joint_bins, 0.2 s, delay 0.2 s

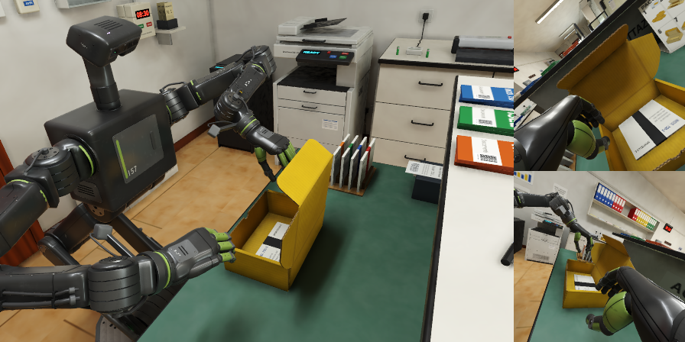R joints 88 70 -82 91 147 -63 -49, 461 -234 957, -11 52 -85, 44 79 42, 47, tips 15 16 124, 21 78 126, 4 78 125, -13 78 122, -27 81 109. L joints 116 39 -103 126 55 -75 91, 478 83 961, 27 -3 -96, -96 9 -28, 24, tips 15 -28 124, 21 -66 125, 4 -67 125, -12 -66 122, -28 -68 109. Torso joints 290. Base. Camera 798 -637 1460, -40 75 -52, 89 44 -5

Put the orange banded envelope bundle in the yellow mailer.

128 128 128 128 128 128 128 127 128 128 128 128 128 128 128 128 128 128 128 128 128 128 128 134 162 126 133 133 142 99 47 128 127 128 128 128 128 128 128 128 128 129 128 128 129 128 128 128 128 128
